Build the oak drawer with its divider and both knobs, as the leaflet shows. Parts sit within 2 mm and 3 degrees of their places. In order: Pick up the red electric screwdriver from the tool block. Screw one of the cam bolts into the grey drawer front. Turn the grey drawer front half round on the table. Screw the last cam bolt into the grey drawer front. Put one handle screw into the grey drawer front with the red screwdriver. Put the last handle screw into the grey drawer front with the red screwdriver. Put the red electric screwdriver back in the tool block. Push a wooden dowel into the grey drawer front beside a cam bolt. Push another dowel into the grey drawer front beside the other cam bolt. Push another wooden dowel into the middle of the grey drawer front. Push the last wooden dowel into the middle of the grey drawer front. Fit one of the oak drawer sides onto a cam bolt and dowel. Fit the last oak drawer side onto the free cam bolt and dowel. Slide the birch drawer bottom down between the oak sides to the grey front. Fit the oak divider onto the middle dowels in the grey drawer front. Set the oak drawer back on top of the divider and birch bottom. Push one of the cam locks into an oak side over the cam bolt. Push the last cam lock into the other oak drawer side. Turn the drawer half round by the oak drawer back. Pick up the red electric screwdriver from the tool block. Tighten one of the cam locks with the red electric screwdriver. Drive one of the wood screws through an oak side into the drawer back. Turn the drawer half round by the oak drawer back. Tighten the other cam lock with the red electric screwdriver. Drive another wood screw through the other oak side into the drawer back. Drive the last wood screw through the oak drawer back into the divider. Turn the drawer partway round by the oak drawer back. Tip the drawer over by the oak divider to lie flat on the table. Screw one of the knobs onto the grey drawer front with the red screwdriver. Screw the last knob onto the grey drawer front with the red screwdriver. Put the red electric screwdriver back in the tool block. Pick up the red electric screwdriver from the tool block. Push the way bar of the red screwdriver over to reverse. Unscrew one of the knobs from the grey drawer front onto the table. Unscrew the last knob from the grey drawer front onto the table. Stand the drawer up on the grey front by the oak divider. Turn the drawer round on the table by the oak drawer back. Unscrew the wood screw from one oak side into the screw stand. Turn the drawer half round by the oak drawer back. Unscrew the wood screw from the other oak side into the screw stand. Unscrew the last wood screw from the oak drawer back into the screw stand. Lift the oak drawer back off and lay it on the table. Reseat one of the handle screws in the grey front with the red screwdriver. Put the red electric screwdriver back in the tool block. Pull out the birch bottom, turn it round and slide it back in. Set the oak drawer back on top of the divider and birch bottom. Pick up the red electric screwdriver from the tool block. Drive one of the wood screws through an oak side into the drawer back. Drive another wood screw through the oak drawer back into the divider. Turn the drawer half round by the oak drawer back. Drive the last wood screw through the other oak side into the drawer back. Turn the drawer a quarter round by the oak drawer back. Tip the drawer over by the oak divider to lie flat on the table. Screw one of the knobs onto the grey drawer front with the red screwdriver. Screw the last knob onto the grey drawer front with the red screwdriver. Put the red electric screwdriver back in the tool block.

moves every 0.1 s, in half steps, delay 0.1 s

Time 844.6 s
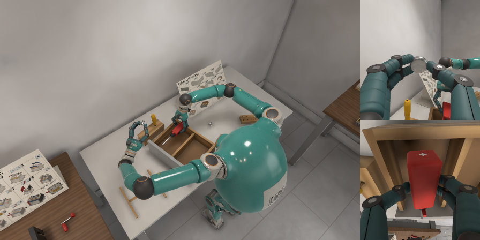C554 R491817468481595477578500437034t500479642i512530648m488530648e573767503 L442761432540462583591506459020t500519644i512481646m488482645e456739335

L527602445457526519500
L523600454463522516500
L518604465473518512500
L511610480484512507500
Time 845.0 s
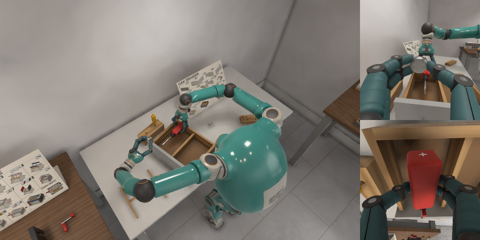C554 R491817468481595477578501437034t500479642i512530648m488530648e573767503 L448781421557490582582503443020t500519644i512481646m488482645e456740334

L504618491491506504500
L501622496
L500622498
L502616500
